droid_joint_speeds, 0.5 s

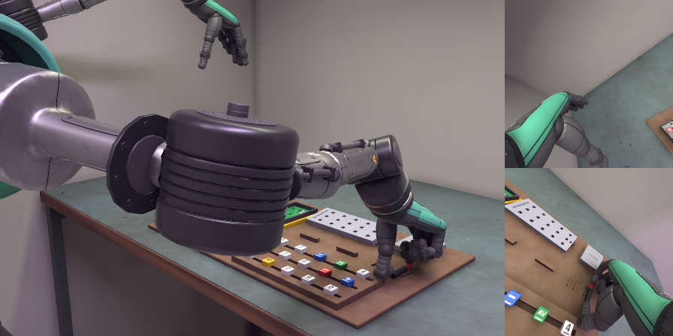R joints 75 80 -74 100 64 -46 32, 566 -406 11, 2 0 -100, 100 -4 2, 24, tips 17 20 107, 17 73 108, 6 43 73, -10 40 64, -21 39 58. L joints 116 24 -80 61 71 -80 37, 701 126 280, 0 0 -100, -100 0 0, 96, tips 15 12 123, 21 -106 124, 4 -106 125, -13 -107 122, -28 -104 102. Torso joints 181. Base. Camera -118 -800 378, 67 69 -26, 71 -70 -1

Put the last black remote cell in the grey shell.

[0.07, 0.04, 0.11, 0.03, 0.47, -0.06, -0.68, 0.91, -0.001, 0.005, -0.002, 0.001, -0.004, -0.001, 0.000, 0.000, -0.007, 0.000, 0.000, -0.007, -0.001, 0.000, -0.005, 0.00, 0.00, 0.00, 0.00, 0.00, 0.00, 0.00, 0.00, 0.000, 0.000, 0.000, 0.000, 0.000, 0.000, 0.000, 0.000, 0.000, 0.000, 0.000, 0.000, 0.000, 0.000, 0.000, 0.000, 0.000, 0.000, 0.000]
